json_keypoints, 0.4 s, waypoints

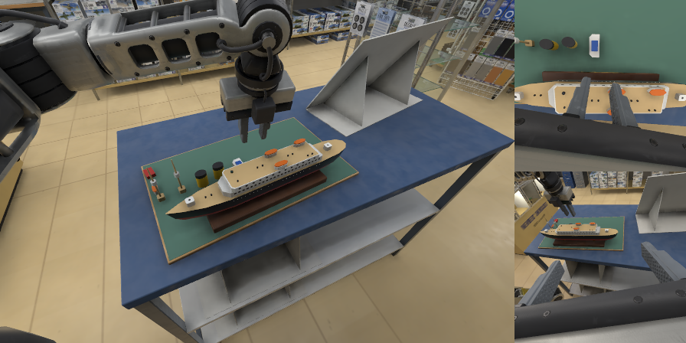R 339 -323 331, 55 74 -40, 82 -57 8, 110. L 478 109 169, 21 12 -97, 51 -86 0, 28. Base. Head 13 46. Camera 118 18 446, 68 16 -72, 22 -97 0
{"right": {"points": [273.4, -411.1, 378.7, 285.7, -286.0, 325.5, 392.4, -359.5, 336.4]}, "left": {"points": [451.8, 94.3, 285.4, 489.9, 88.2, 169.2, 465.2, 129.8, 169.0]}, "base": [0.0, 0.0, 0.000], "head": [0.226, 0.804]}

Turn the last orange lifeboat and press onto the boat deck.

{"right": {"points": [273.2, -411.1, 378.8, 285.6, -286.1, 325.6, 392.3, -359.6, 336.5]}, "left": {"points": [435.5, 142.9, 289.3, 473.2, 122.0, 174.8, 468.6, 170.1, 174.7]}}
